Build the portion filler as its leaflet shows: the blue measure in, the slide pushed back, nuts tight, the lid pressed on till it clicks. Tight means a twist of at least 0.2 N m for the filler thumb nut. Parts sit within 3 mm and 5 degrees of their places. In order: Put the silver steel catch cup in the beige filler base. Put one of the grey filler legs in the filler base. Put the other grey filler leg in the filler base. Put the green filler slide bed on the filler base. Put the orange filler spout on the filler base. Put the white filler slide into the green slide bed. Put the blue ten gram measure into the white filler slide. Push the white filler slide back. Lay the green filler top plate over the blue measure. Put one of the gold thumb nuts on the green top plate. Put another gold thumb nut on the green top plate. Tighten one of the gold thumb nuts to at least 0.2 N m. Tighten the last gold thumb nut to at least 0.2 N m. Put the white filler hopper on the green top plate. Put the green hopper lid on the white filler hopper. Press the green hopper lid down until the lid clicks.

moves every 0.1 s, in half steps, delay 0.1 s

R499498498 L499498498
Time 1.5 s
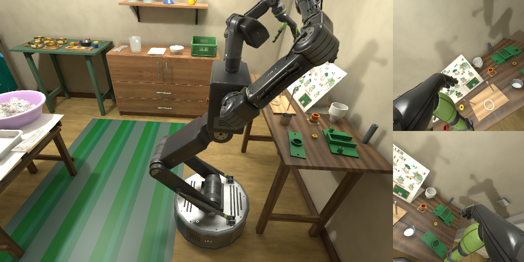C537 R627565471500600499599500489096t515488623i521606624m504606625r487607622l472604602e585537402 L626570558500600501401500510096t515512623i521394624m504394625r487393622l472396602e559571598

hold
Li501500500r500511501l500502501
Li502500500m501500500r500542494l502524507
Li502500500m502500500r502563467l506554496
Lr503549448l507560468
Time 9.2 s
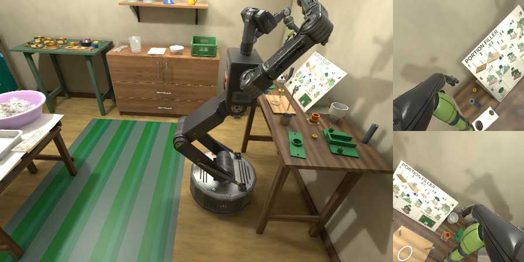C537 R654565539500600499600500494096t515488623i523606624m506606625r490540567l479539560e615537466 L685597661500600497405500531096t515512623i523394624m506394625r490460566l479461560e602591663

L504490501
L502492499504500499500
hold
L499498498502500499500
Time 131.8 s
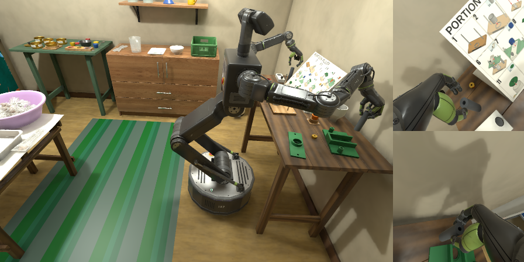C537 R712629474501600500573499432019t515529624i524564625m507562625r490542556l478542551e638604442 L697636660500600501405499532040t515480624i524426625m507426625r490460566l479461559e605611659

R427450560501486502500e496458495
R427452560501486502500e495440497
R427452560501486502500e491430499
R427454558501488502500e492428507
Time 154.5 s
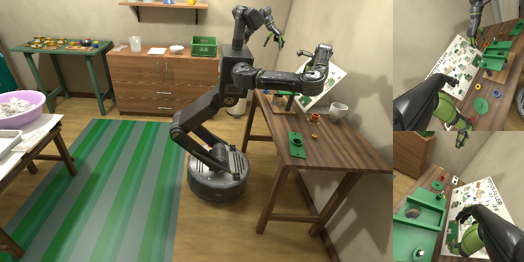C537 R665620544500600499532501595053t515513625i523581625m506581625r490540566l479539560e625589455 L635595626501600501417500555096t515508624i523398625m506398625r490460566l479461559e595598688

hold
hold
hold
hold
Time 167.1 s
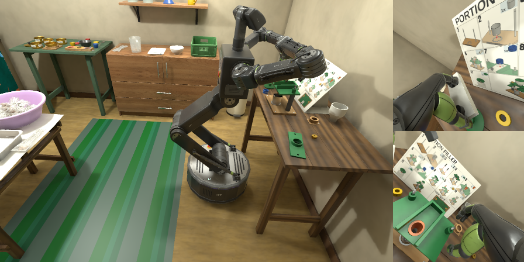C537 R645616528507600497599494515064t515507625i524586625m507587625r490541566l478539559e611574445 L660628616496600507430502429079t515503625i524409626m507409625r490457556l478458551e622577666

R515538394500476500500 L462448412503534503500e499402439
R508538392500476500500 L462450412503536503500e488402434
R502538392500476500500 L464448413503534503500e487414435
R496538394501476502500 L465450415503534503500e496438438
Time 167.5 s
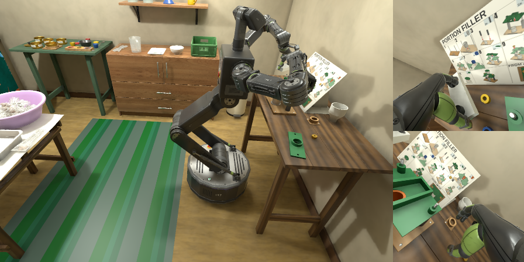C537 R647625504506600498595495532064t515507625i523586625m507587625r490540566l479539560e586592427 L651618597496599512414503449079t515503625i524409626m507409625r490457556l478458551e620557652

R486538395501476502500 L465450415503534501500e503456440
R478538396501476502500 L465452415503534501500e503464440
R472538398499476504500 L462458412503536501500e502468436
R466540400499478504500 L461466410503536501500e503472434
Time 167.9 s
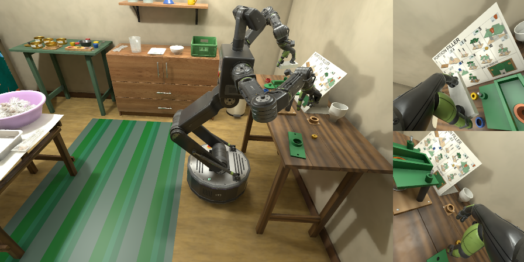C537 R643634481504600500587496548064t515507625i523586625m507587625r490540566l479539560e560603423 L643607578499599515404503473079t515503625i524409626m507409625r490457556l478458551e620548638

R465544402499478504500 L461486410504536501500t500489501m499509499e508478430
R467550408499478503500 L464510413504536501500e513488426
R471562421499480503500 L473546433502528499500
R476570436499484503500 L482574458500518500500
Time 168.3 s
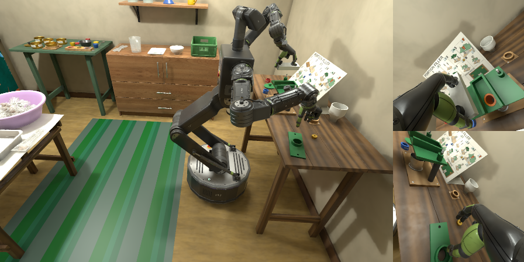C537 R635645460501600501578498562064t515507625i523586625m507587625r490540566l479539560e545608426 L635607558503598519400503500079t515503625i524409626m506409625r490457556l478458551e623545622

R487560462497490503500 L492574482498508501500
R495544485 L499554498
R499522498 L501528504
R499506503
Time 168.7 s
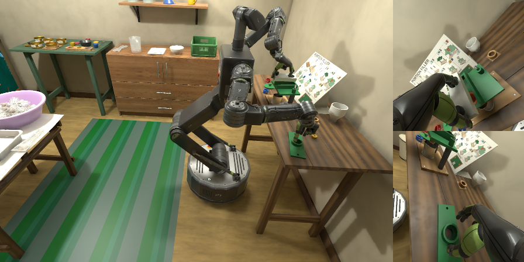C537 R633657453499600501574500567064t515507625i523586625m507587625r490540566l479539560e543608426 L633621554504598519400503505079t515503625i524409626m506410625r490457556l478458551e627549617

hold
hold
hold
Lt499489502
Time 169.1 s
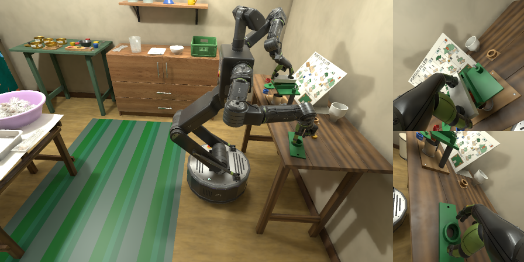C537 R632657453500600500575500567064t515507625i523586625m507587625r490540566l479539560e543608426 L633621554504598519400503505079t515504625i524409626m506410625r490457556l478458551e627549617

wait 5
R503498501 L501500504
R503498503
L501498504
hold
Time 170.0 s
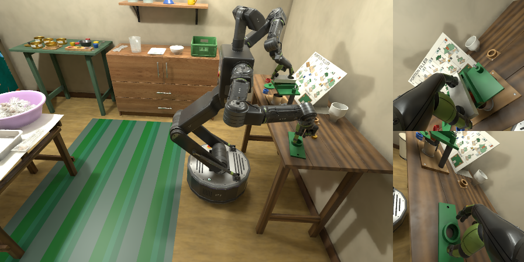C537 R633657453500600500575500567064t515507625i523586625m507587625r490540566l479539560e543608426 L633622554504598519400503505079t515504625i524409626m506410625r490457556l478458551e627549617

L501498502
hold
L500504500501502497500
L500510500501502496500
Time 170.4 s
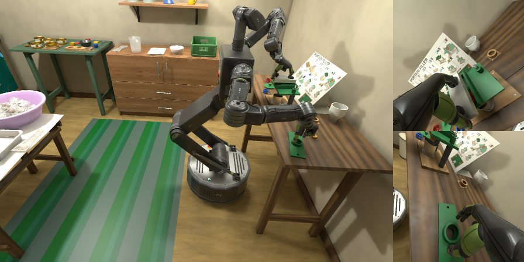C537 R633657453500600500575500567064t515507625i523586625m507587625r490540566l479539560e543608426 L634622554504598519400503506079t514504625i524409626m506410625r490457556l478458551e627549616

L500514500501502496500
L501514502
L501512502497500499500
L500506500
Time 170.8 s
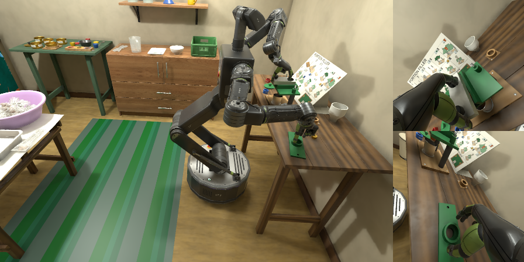C537 R633657453500600500575500567064t515507625i523586625m507587625r490540566l479539560e543608426 L634625554507598518400505507079t514504625i524409626m506410625r490457556l478458551e628550615

L498502501491500499500
L499506504481500500500
L501510508479500501500
L501514508485500501500
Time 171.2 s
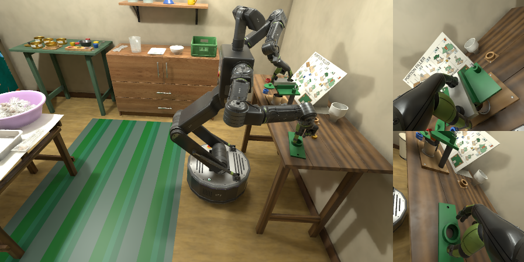C537 R633657453500600500575500567064t515507625i523586625m507587625r490540566l479539560e543608426 L634627554506599508400506506079t514504625i523409626m506410625r490457556l478458551e630552619

L499516504490502501500
L499516504492502501500
L501514504494500500500
L501510504
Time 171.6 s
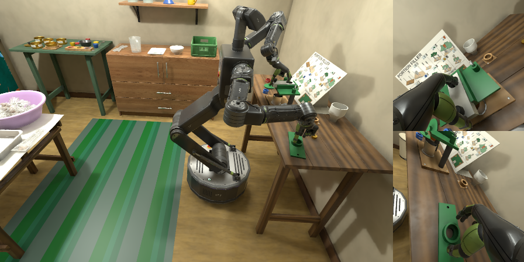C537 R633657453500600500575500567064t515507625i523586625m507587625r490540566l479539560e543608426 L633631554506600502400506506079t514504625i523409626m506410625r490457556l478458551e632555622

L503504503
L505500503
L509500501
L509500501
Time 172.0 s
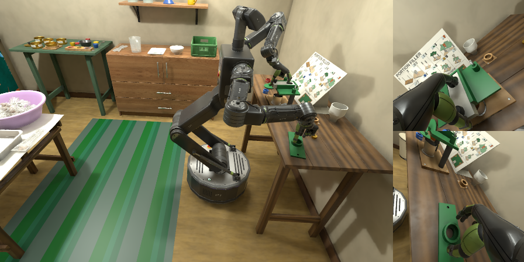C537 R633657453500600500575500567064t515507625i523586625m507587625r490540566l479539560e543608426 L635632554506600501400506506079t514504625i523409626m506409625r490457556l478458551e632555622

L507498502
hold
L503500503
hold
hold
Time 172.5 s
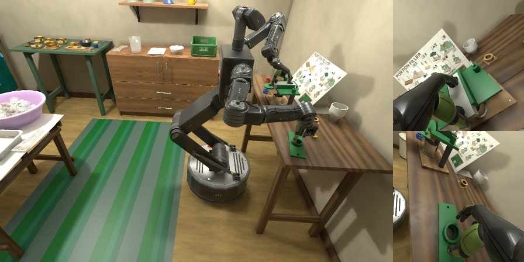C537 R633657453500600500575500567064t515507625i523586625m507587625r490540566l479539560e543608426 L635631554506600501400506506081t515505625i523409626m506410625r490457556l478458551e632556622

hold
Lt500494501i500503500m500504500
Lt500499500i500500501m500501500
Lt500502500i500498500m500498500
Lt500503499i500496500m500495500
Lt500504499i500491500m500488500r500501502l500501501
Lt500503499i500492500m500490500r500503503l501502505
L503498501t500504499i500495499r500502506l500501504
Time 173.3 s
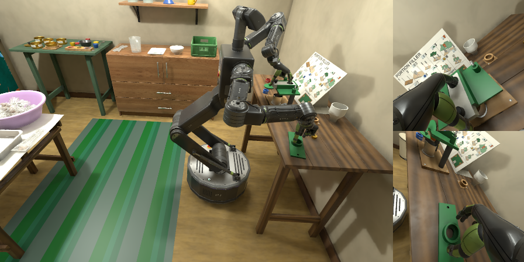C537 R633657453500600500575500567064t515507625i523586625m507587625r490540566l479539560e543608426 L635632555506600501400506506096t515511623i524400626m506399625r490459558l478459552e632556623

Lr500501504l501502504
Ll500501504
Lt501500500r500500502l501501504
Lr500500502l500500503
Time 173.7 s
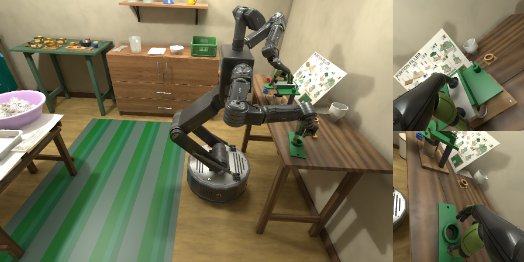C537 R633657453500600500575500567064t515507625i523586625m507587625r490540566l479539560e543608426 L636631554506600501400506506096t515514622i523402627m506398625r490460562l479461558e632556623

Lt501499500r500500502
L499488503r500500502e492488501
L499470503t500497501r500500502
L499454503t499496502
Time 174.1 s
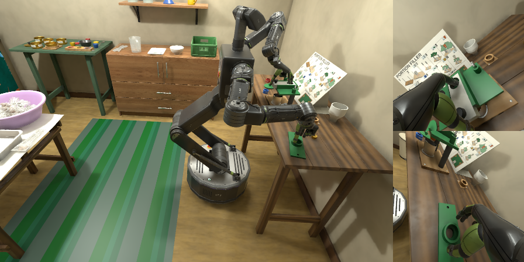C537 R633657453500600500575500567064t515507625i523586625m507587625r490540566l479539560e543607426 L636629555506600501400506506096t516512623i523402627m506398625r490460565l478461559e631554624

L501442502
L499442511500508500500
L498456526500522500500
L498472543501538502500t500488501i500505499m500512500
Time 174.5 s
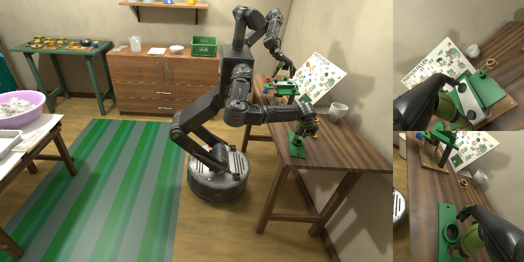C537 R633657453500600500575500567064t515507625i523586625m507587625r490540566l479539560e543607426 L635617557506600501401506514094t515509624i523402627m506398625r490460565l478461559e627552633

L498480556501550502500t500488500
L498486562499558503500i500506499m500512500e467562627
L498492564501560502500t500493499i500507499m500512500
L496494563501560502500t500489500i500509499m500511500
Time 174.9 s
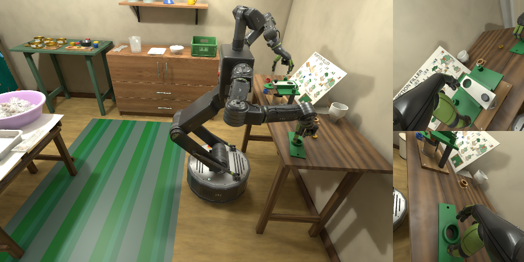C537 R633657453500600500575500567064t515507625i523586625m507587625r490540566l479539560e543607426 L635614569504600499415504552069t515496624i523410626m506413625r490460565l478461559e620565660

L496498563501560504500t500494500i500510500m500505500
L498500562503562501500t500496500i500505500m500503500
R501498502 L498506562503562501500t500497500i500504500
L496514563503562501500t500498500i500501500m500502500
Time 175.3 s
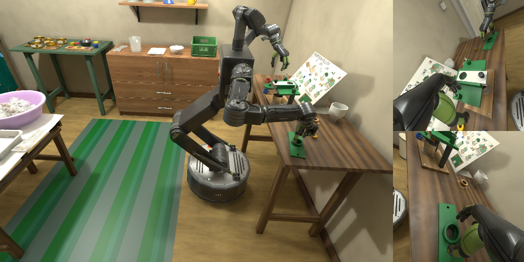C537 R633657453500600500575500567064t515507625i523586625m507587625r490540566l479539560e543607426 L634615582502600499446502584053t515488624i523419625m506420625r490460565l478461559e609582677

L496526563503560501500t500493499i500504499m500505499r500500499l501500499
L498546562503560501500t500498500i500502500m500502500r500500501l501500500
L496568558503558501500i501500500m500499500
L498588549502548499500l500500501e466538518
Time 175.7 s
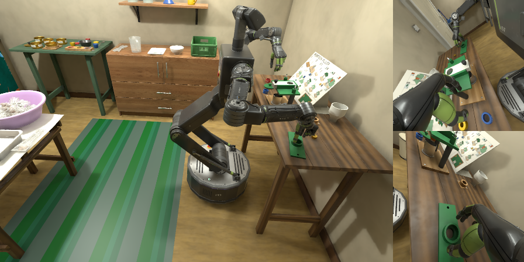C537 R633657453500600500575500567064t515507625i523586625m507587625r490540566l479539560e543607426 L633625595501600500488500599047t515484624i523422625m506423625r490460566l479461559e600594685

L499604536502536499500t500501500i500499500e475532513
L499608522502522499500e485530507
L499608511500510500500e491524503
L499592504500504500500e495518504
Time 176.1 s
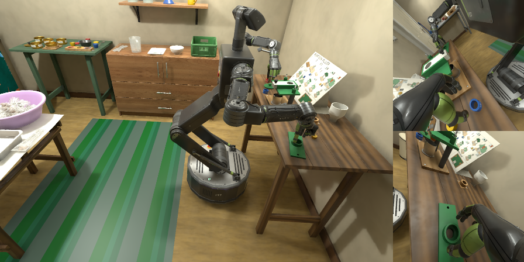C537 R633657453500600500575500567064t515507625i523586625m507587625r490540566l479539560e543607426 L633648601500600500506500600049t515485624i523421625m506421625r490460566l479461560e596601687

L501566502e501514502
L500536500e501510502
L500514500
hold
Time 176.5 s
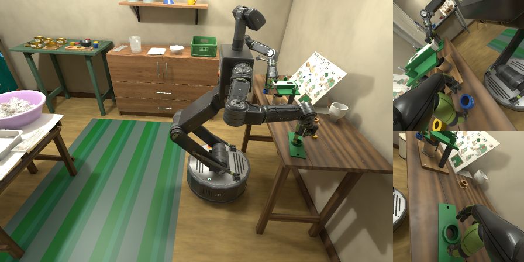C537 R633657453500600500575500567064t515507625i523586625m507587625r490540566l479539560e543608426 L633658601501600501507499600049t515485624i523421625m506421625r490460566l479461560e596603687

hold
hold
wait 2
L503512501499500498500
L502526499t500499500
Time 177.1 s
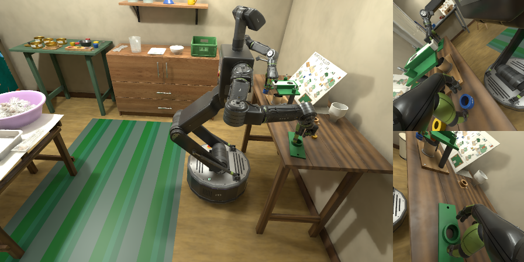C537 R633657453500600500575500567064t515507625i523586625m507587625r490540566l479539560e543608426 L633659601501600500507499600049t515485624i523421625m506421625r490460566l479461560e596603687

L500532500t500494500i500502500m500502500r500500499l500500499
L500530500t500495500i500505500m500505500
L500520500t500495500
L500510500t500496500i500505500m500505500
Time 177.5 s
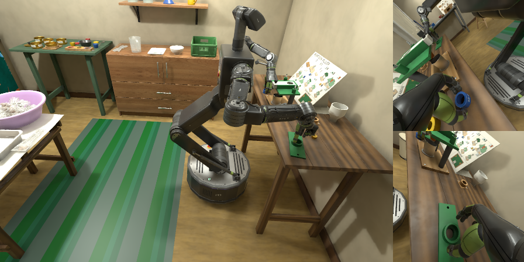C537 R633657453500600500575500567064t515507625i523586625m507587625r490540566l479539560e543608426 L633665600502600500507500600039t515480624i523426625m506426625r490460566l479461559e597605687

Lt500496500i500505500m500505500r500500501l500500501
Lt500496500i500504500m500505500
Lt500499500i500502500m501505500
Lt500501500i500499500m501505500
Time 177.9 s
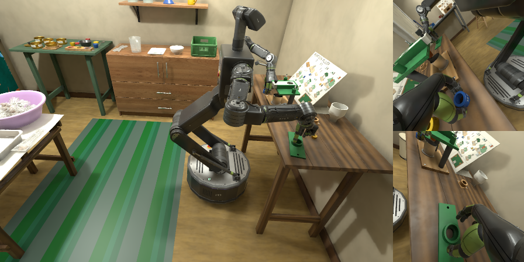C537 R633657453500600500575500567064t515507625i523586625m507587625r490540566l479539560e543608426 L633665600502600500507500600033t515478625i524428625m506431625r490460566l479461560e597605686

Lt500499500i500501500m501500500
Lt500491498i500504499m500502499r500500499l500500499
Lt501486497i500506499m499503498r500500497l501500497
Lt501490498
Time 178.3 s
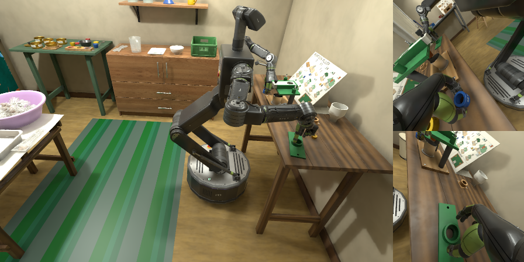C537 R633657453500600500575500567064t515507625i523586625m507587625r490540566l479539560e543608426 L633665600502600500507500600031t515476624i524429625m507432625r490460565l479461559e597605686

Lt501490498m499505498r500500497l501499497
Li499506499r500500497l501500497
Lt502489498i499507499l500500498
L500494500t502488498m500505499r500500497l500500498
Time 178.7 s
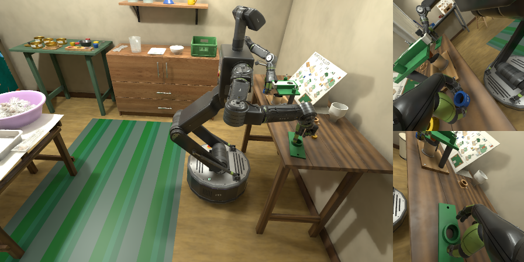C537 R633657453500600500575500567064t515507625i523586625m507587625r490540566l479539560e543608426 L633665600502600500507500600031t515476624i524429625m506432625r491460561l479461555e597605686

L500488500l500500498
L501474502r499500497l500499498
L501456502t501488497l500499498
L501432502t501487497i499508498r500499498
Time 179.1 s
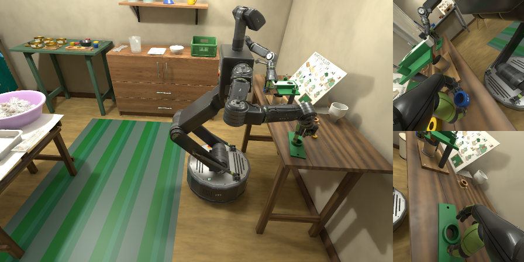C537 R633657453500600500575500567064t515507625i523586625m507587625r490540566l479539560e543608426 L633660600502600500507500600030t515476624i524429626m506432625r490460558l479460553e596604687

L500410500m500506498l500499498
L500400500t501486497r500499499
L501398497500498500500t502485497i499509498m500507498r499499499l500499499
L504400494500496500500r499499499
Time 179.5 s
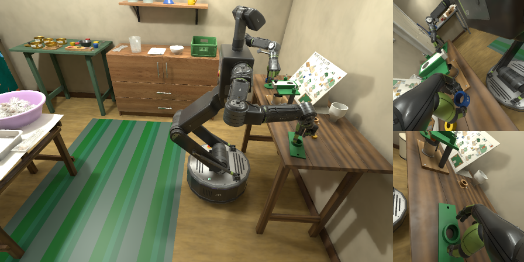C537 R633657453500600500575500567064t515507625i523586625m507587625r490540566l479539560e543608426 L633636600502600500505500600030t515476624i524430625m506433625r490459557l478458551e597599687

L508402487499494503500t502485496r500498499e524466490
L513406475497488503500m500506498e532458483
L516412461495480504500
L523428444491470505500
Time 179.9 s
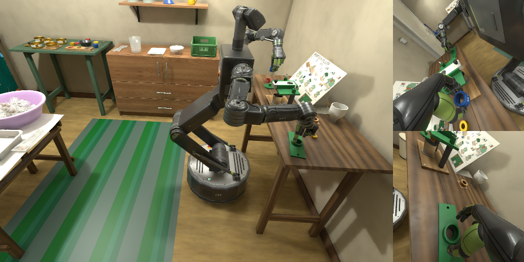C537 R633657453500600500575500567064t515507625i523586625m507587625r490540566l479539560e543607426 L635619594501600498496502600030t515476624i524430625m506433625r490457556l478458551e603591683

L529446429489462506500
L533472417487458504500
L536494412487456504500
L536508412486454503500e545462457
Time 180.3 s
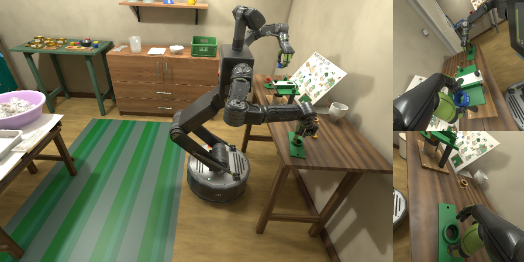C537 R633657453500600500575500567064t515507625i523586625m507587625r490540566l479539560e543607426 L642611576498599490466509594030t515476624i524430625m506433625r490457556l478458551e614584675

L534518413485454501500
L529528418487456498500
L527538430487462498500
L518542454491476497500
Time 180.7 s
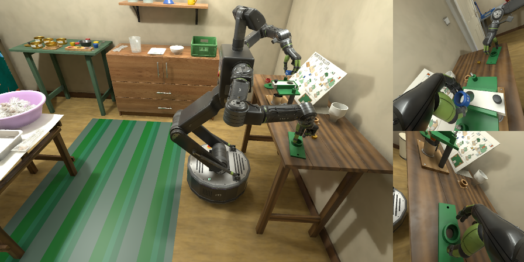C537 R633657453500600500575500567064t515507625i523586625m507587625r490540566l479539560e543607426 L648617558503598481439517577030t515476624i524430625m506433625r490457556l478458551e624577663

L508540480495488497500
L501524497
L499508503
hold
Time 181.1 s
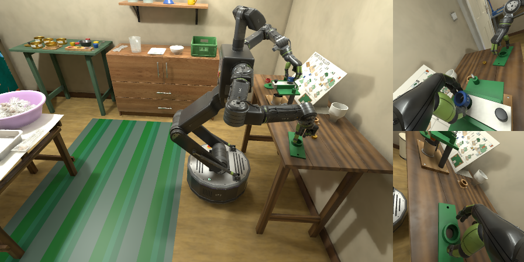C537 R633657453500600500575500567064t515507625i523586625m507587625r490540566l479539560e543607426 L649622555505598479435519574030t515476624i524430625m506433625r490457556l478458551e627579661

hold
hold
hold
hold
R499510503 L501506502
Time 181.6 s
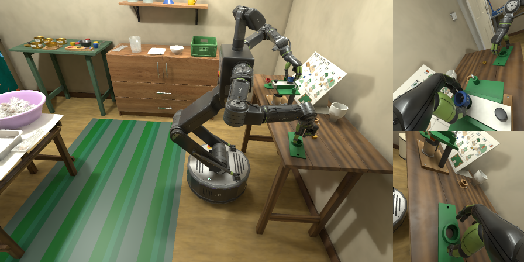C537 R633657453500600500575500567064t515507625i523586625m507587625r490540566l479539560e543607426 L649623555505598479435519574030t515476624i524430625m506433625r490457556l478458551e627579661

R499524503t500502500i500498500m500497500 L503512503499500498500
R501530502t500504500m500498500 L503516503
R501528504t500503500i500496500m500496500 L501514502
R501518504t500504500i500495500m500495500 L501508504
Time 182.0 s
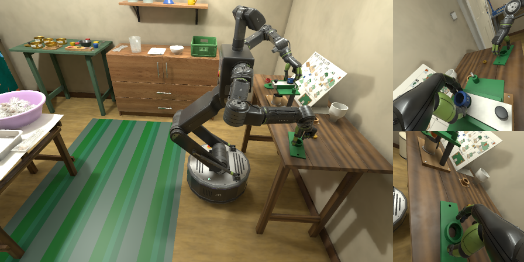C537 R633663453499600500575500567059t515510625i523584625m507584625r490540566l479539560e544607426 L650625555506597478435520574030t515476624i524430625m506433625r490457556l478458551e628580661

Rt500503500i500495500m500495500 L499506504506500500500
R498506501i500495500m500495500 L500508500516500499500
R500506500500498500500i500495500m500495500 L501512496525500500500
Rt500504500i500495500m500495500 L504512492525500500500
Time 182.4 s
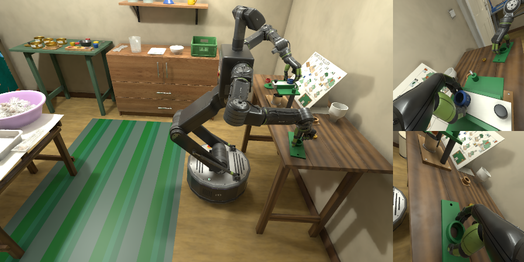C537 R633664454500600500575500567054t515510625i523579625m507579625r490540566l479539560e544607426 L649626555507599486436515575029t516475624i524429625m506432625r490457556l478458551e630577656

Rt500505500i500495500m500495500 L504510494521498499500
Ri500495500m499500500 L503510497513498500500e507480477
Ri500495500m500501500
R498506501t500505500i500499500
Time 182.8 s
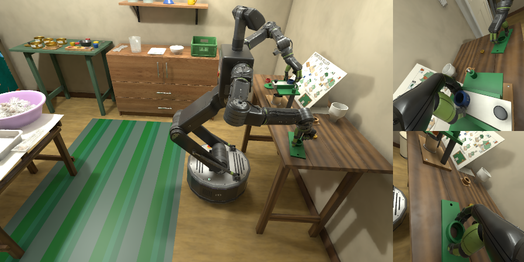C537 R633664454500600500574500567050t515511625i524576626m506576625r490540566l479539560e544607426 L650626554507600499435505576030t515475624i524429625m506432625r490457556l478458551e631572651

Rt500506500
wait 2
Rt500506500 L503500501
L503492501
L503486501
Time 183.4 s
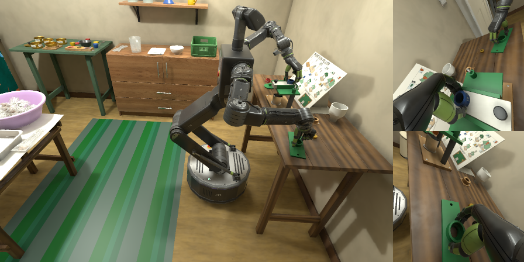C537 R633664453500600500574500567049t515513625i524577626m507577625r490540566l479539560e544607426 L650626554507600499435505576030t515475624i524429625m506432625r490457556l478458551e631572650

Rt500506500 L503482501
Rt500503500m500499500 L503486501
Rt501510499i500495499m500496499r500500499l500500499
Rt501516498i499492499m500493499r500500497l501500497
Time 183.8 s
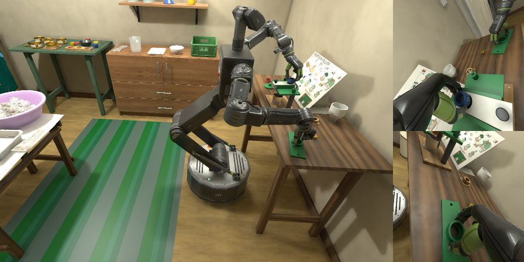C537 R633664453500600500574500567048t515513625i524577626m507577625r490540566l479539560e544607426 L650623554507600499435505576030t515476624i524429625m506432625r490457556l478458551e631571651

Rt501518497i499491498m500493498
Rt501518497i499490499m499493499r500500497l501501497
Rr500500497l501500497
Rm500493498r500500497l500500498
